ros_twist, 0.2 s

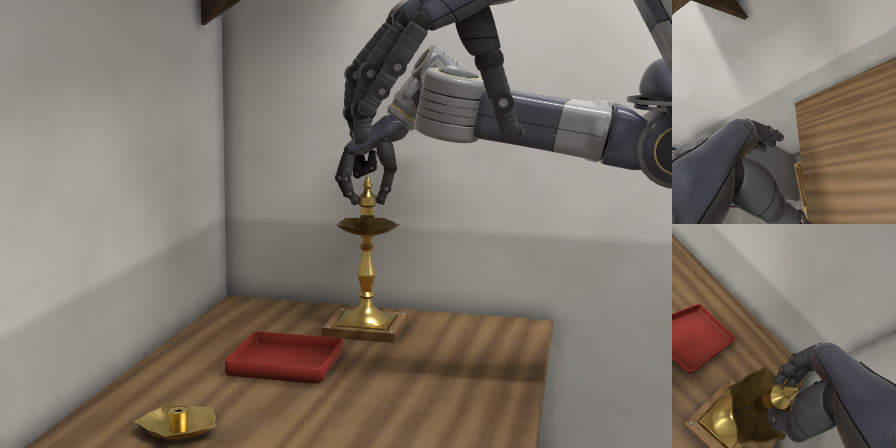R 457 -559 232, 0 0 -100, 99 -13 0, 27, tips 15 26 124, 24 68 125, 6 68 125, -10 42 57, -22 41 52. L 501 327 446, 0 0 -100, -100 0 0, 96, tips 15 12 123, 21 -106 124, 4 -106 125, -13 -107 122, -28 -104 102. Base. Camera 637 1106 528, -7 -98 -20, -100 7 1

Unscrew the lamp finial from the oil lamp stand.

right_twist: {linear: {x: -0.002, y: 0.005, z: -0.001}, angular: {x: 0.01, y: 0.00, z: -2.04}}
right_gripper: {position: 0.031}
right_thumb: {thumb_x: 0.000, thumb_y: -0.005, thumb_z: 0.000}
right_index: {index_x: 0.001, index_y: 0.006, index_z: 0.000}
right_middle: {middle_x: 0.000, middle_y: 0.005, middle_z: 0.000}
right_ring: {ring_x: 0.000, ring_y: 0.000, ring_z: 0.000}
right_little: {little_x: 0.000, little_y: 0.000, little_z: 0.000}
left_twist: {linear: {x: 0.000, y: 0.004, z: -0.001}, angular: {x: 0.00, y: 0.00, z: 0.00}}
left_gripper: {position: 0.096}
left_thumb: {thumb_x: 0.000, thumb_y: 0.000, thumb_z: 0.000}
left_index: {index_x: 0.000, index_y: 0.000, index_z: 0.000}
left_middle: {middle_x: 0.000, middle_y: 0.000, middle_z: 0.000}
left_ring: {ring_x: 0.000, ring_y: 0.000, ring_z: 0.000}
left_little: {little_x: 0.000, little_y: 0.000, little_z: 0.000}
cmd_vel: {linear: {x: 0.000, y: 0.000}, angular: {z: 0.00}}
